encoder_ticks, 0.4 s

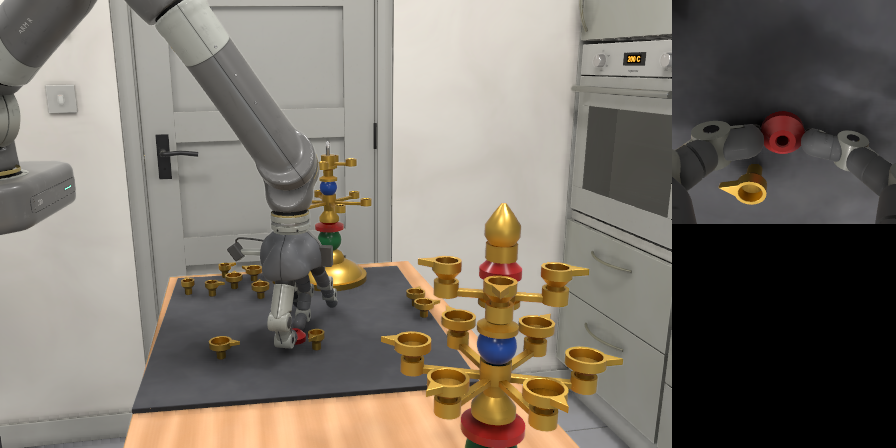R joints 28 47 16 102 -32 39 -82, 587 -145 17, 0 0 -100, 28 96 0, 28, tips 0 -28 158, 30 121 160, 0 23 160, -30 125 157. Torso joints 841. Base. Camera 616 -1077 438, 4 97 -25, 100 -5 -2
2370,2586,2234,3212,1686,2488,1114,28,0,-28,158,30,121,160,0,23,160,-30,125,157,841,0,0,2048

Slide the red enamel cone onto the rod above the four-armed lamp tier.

2370,2587,2234,3212,1686,2487,1114,13,0,-22,155,30,114,166,0,13,155,-30,116,164,841,0,0,2048
